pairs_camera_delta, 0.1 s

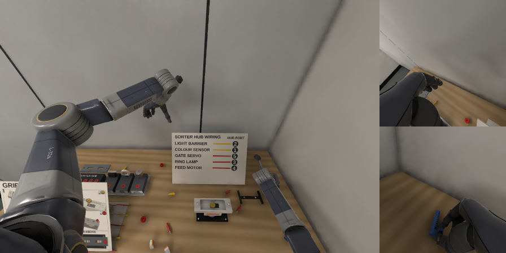R 423 307 791, -4 51 86, 99 -7 9, 0, tips 15 38 124, 16 58 125, 6 44 66, -10 41 58, -22 41 53. L -144 -47 672, 11 72 69, 83 32 -46, 96, tips 15 12 123, 21 -106 124, 4 -106 125, -13 -107 122, -28 -104 102. Base. Camera 754, 0 -79 -61

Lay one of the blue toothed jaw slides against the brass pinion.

R: position x=+0 y=-25 z=-20 rotation rx=-0.1 ry=+0.0 rz=+0.0 thumb thumb_x=+2 thumb_y=+10 thumb_z=-3 index index_x=+1 index_y=-11 index_z=-4 middle middle_x=+0 middle_y=+0 middle_z=-3 ring ring_x=-1 ring_y=+1 ring_z=-2 little little_x=+0 little_y=+1 little_z=-2 | L: position x=+0 y=+0 z=+0 | base forward=+0 left=+0 turn_left=+0.0
